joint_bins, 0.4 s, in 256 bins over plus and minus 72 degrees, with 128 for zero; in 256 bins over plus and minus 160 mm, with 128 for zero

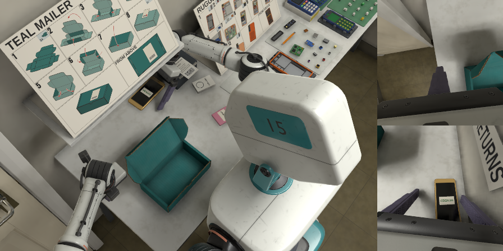R joints 75 18 -76 30 110 -74 -80, 650 -124 839, 5 57 -82, 100 -10 0, 128. L joints 122 56 -125 119 95 -71 58, 428 260 933, 14 0 -99, 1 -100 0, 0. Torso joints 346. Base. Camera -13 371 2100, 32 -35 -88, -74 -68 0

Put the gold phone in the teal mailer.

129 123 130 115 129 117 110 247 128 128 128 128 128 128 128 0 128 128 128 128
